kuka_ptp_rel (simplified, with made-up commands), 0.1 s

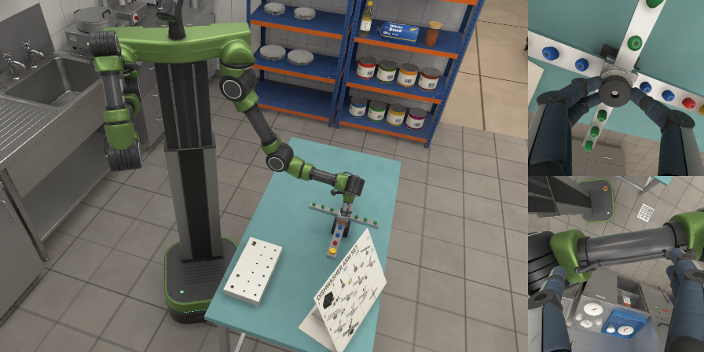R joints -4 81 129 -3 110 2, 253 -200 1658, 0 0 -100, 100 0 0, 126, tips 0 -75 146, 12 74 147, -12 74 147. L joints 58 26 64 -38 -100 -76, 296 699 997, 0 0 -100, -97 25 0, 31, tips 0 24 145, 12 -24 146, -12 -23 146. Torso joints 844. Base. Camera 1565 55 2451, -72 14 -68, 16 99 3

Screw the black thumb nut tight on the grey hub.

R: PTP_REL {A1 -0.09, A2 -0.01, A3 -0.03, A4 -0.05, A5 0.03, A6 0.05}
L: PTP_REL {A1 0.40, A2 -2.71, A3 3.77, A4 1.84, A5 7.14, A6 -10.05}
L: GRIP(15.8)
L: SET_thumb({thumb_x 0.0, thumb_y -1.6, thumb_z -0.8})
L: SET_index({index_x 0.0, index_y 1.3, index_z 0.1})
L: SET_middle({middle_x 0.0, middle_y 0.4, middle_z -0.9})
